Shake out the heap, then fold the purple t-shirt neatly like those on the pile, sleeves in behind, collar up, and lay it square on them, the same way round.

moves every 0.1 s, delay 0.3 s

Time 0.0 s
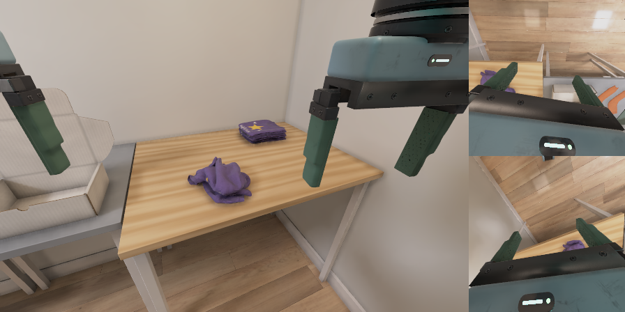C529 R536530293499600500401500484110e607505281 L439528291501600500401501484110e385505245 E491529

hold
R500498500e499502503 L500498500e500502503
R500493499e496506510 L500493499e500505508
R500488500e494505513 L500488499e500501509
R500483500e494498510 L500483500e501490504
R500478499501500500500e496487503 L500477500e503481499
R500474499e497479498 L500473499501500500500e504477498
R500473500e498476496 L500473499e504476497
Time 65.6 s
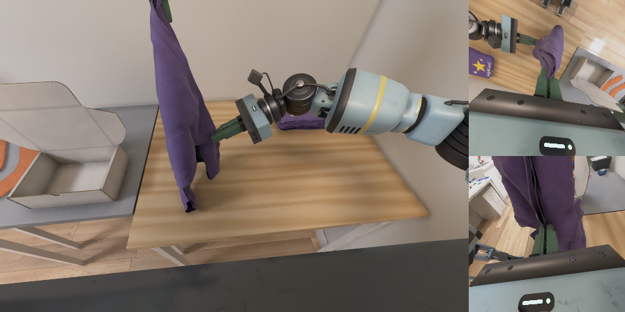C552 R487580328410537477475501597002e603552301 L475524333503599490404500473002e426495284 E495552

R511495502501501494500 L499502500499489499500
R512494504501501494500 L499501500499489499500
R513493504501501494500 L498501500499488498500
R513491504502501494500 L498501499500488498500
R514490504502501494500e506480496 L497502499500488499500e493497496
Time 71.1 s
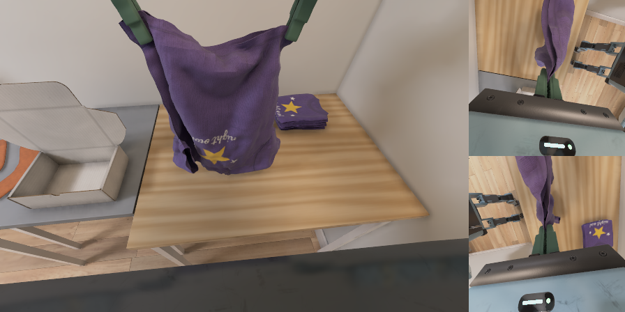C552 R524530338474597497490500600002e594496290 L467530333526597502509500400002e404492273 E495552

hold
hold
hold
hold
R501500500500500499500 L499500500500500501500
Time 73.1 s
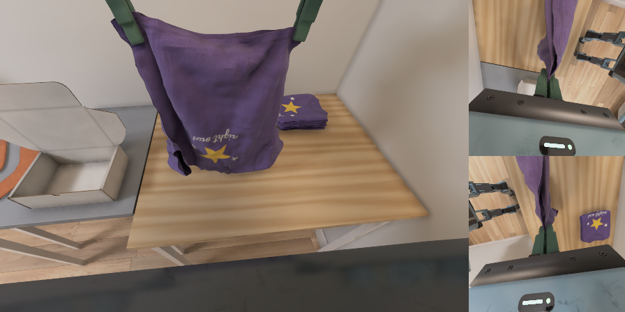C552 R528530339486599499490500600002e592494290 L463530333515599501509500400002e407490273 E495552

hold
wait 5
R502496500 L498503499
R504492500 L496506499
R503493500 L497505500
R501496503 L499500503
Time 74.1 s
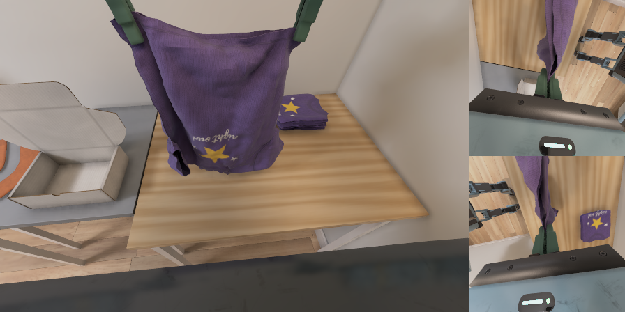C552 R528530339486599499491500600002e592494290 L463530333514599501509500400002e407490273 E495552

R499488517 L498488516
R497478531e466496509 L497477530
R497481528 L498480528
R498492513500500500500 L499492513
R501505492 L501505492
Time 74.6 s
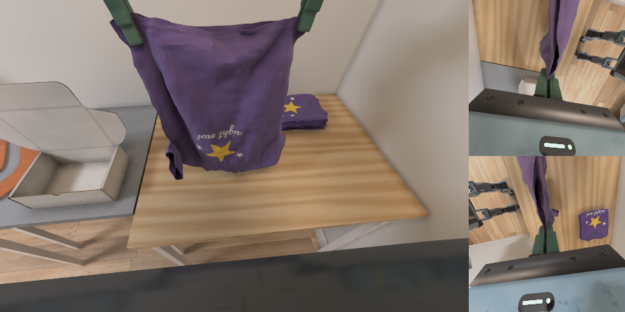C552 R529526342486599499491500600002e589494291 L462530336514599501509500400002e408491275 E495552

R503518472 L503518473
R504526462 L504526462
R504528460 L504529460e467506486
R503527463e530502486 L503528463e472508488
R502518476 L501518477
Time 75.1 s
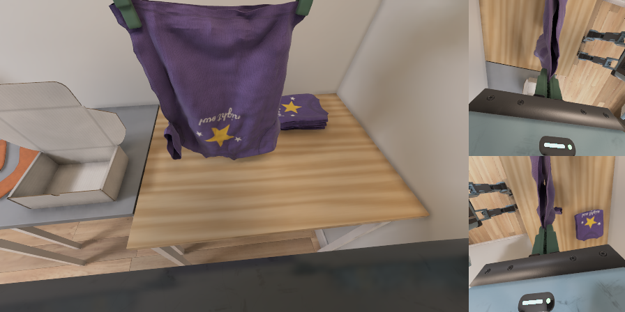C552 R529524344486599499491500600002e587493291 L462528338514599502509500400002e410491275 E495552

R501505492 L500504493
R499491513 L499490513
R497480529 L498480529
R496475536 L497474536
R496474537 L496473536
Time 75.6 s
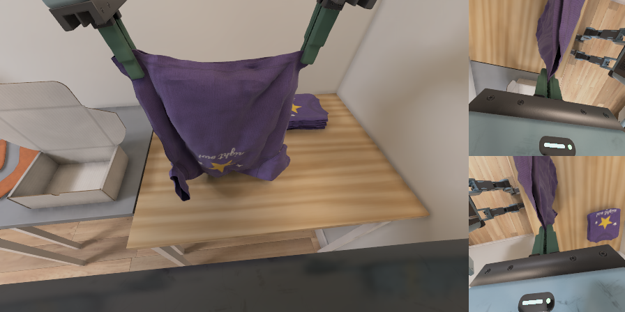C552 R530535329486599499491500600002e600494286 L463538323514599502509500400002e398493270 E495552

R497474535 L496474534
R498482523 L498482523
L500494508
R502509489 L501509488
R503520471e533498488 L503520472e472497485
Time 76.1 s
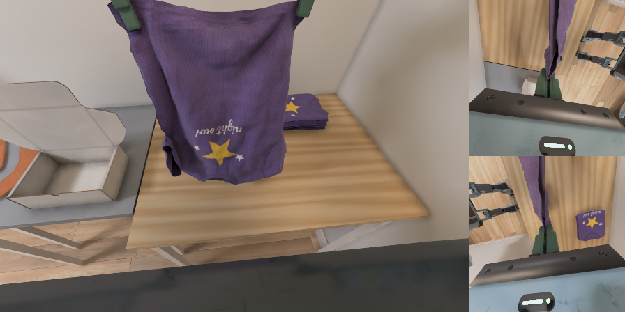C552 R528522346486599498490501600002e584493292 L461525340514599501509500400002e412493278 E495552

R504526463e538499485 L503526464e469498482
R504527461 L503528461
R503526464 L503527464
R502516478 L502516478
R501504494 L501504495
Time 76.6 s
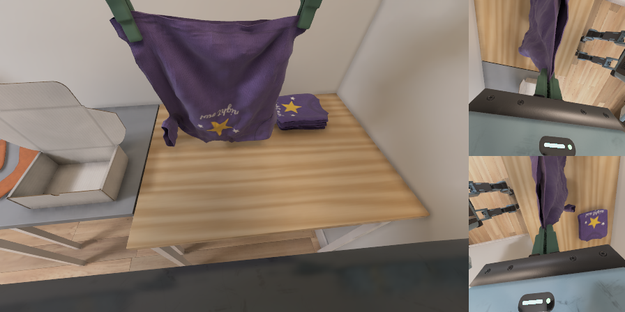C552 R529528339486599499491499600002e592493289 L462531333514599502509501400002e405492274 E495552

R499488517 L499488517
R496476535 L497475534
R497480529 L497480528
L499493511
hold
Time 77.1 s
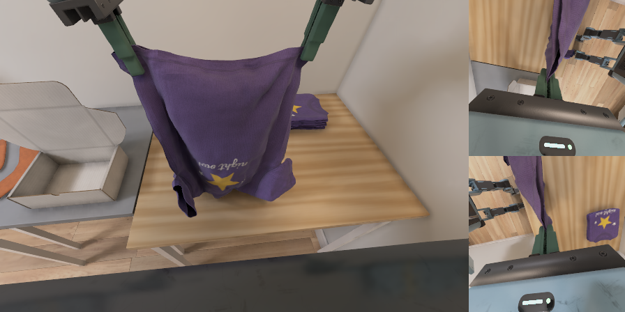C552 R530533332486599499491500600002e598494287 L463537326514599501509500400002e400493272 E495552

hold
hold
hold
hold
hold
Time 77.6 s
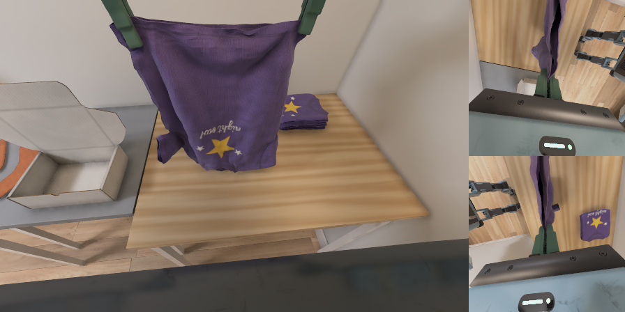C552 R529527339486599499491500600002e592494289 L462531332514599501509500400002e405493274 E495552

hold
hold
hold
hold
hold
